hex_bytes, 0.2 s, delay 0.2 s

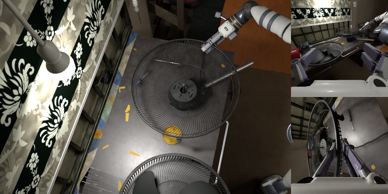R 125 1107 677, -74 58 -34, 34 76 55, 14. L 340 992 -152, -64 7 77, 77 10 63, 120. Camera 1262, -12 92 38, 99 13 0

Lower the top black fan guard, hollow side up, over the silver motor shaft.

7FE803804800800800FFF800800800800800800000
